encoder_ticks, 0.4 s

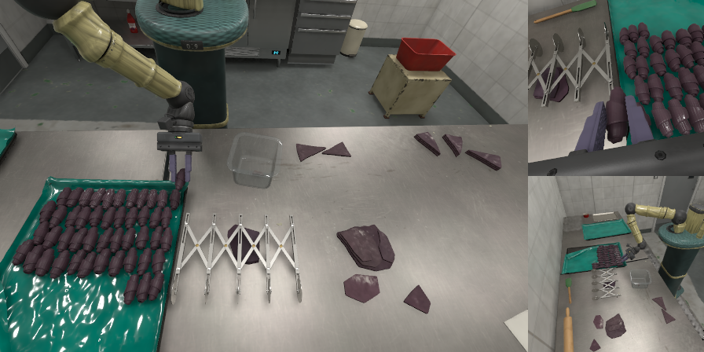R joints 28 79 29 132 3 -78 145, 525 -4 113, 78 -4 -62, -4 -100 0, 25. Torso joints 919. Camera 952 120 670, -60 15 -79, 12 99 9
2372,2951,2373,3552,2085,1165,3700,25,919

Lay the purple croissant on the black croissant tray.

2425,2893,2376,3399,2104,1401,3680,24,919
